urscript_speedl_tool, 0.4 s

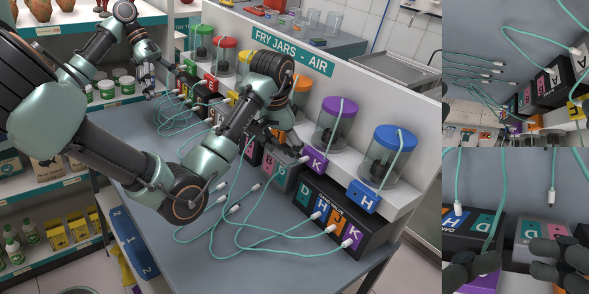R 186 482 659, 26 96 10, -68 11 73, 23, tips 0 -21 130, 12 19 131, -12 20 130. L -131 447 908, 55 75 -37, 56 0 83, 126, tips 0 75 146, 12 -74 146, -12 -74 147. Base. Camera 1516, 4 59 81, 100 -7 0

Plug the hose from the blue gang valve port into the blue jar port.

speedl(in_tool([0.028, 0.093, 0.191, -0.16, 0.25, -0.06]), a=5) # right
rq_move(209) # right
set_thumb([0.000, 0.000, 0.000]) # right
set_index([0.000, 0.000, 0.000]) # right
set_middle([0.000, 0.000, 0.000]) # right
speedl(in_tool([0.001, 0.000, -0.001, 0.00, 0.00, 0.00]), a=5) # left
rq_move(0) # left
set_thumb([0.000, 0.000, 0.000]) # left
set_index([0.000, 0.000, 0.000]) # left
set_middle([0.000, 0.000, 0.000]) # left
set_base([0.000, 0.000, 0.000])
